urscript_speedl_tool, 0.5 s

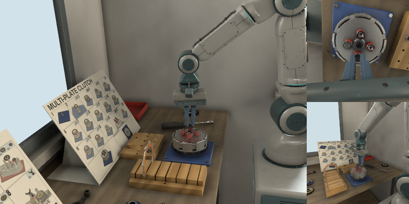R 107 471 1021, 1 100 1, -100 1 2, 9. Base. Camera 1402, -2 35 94, 100 6 0

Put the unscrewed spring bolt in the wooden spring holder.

speedl(in_tool([0.000, 0.000, 0.000, -0.01, 0.00, -1.45]), a=5)
rq_move(255)
set_base([0.000, 0.000, 0.000])
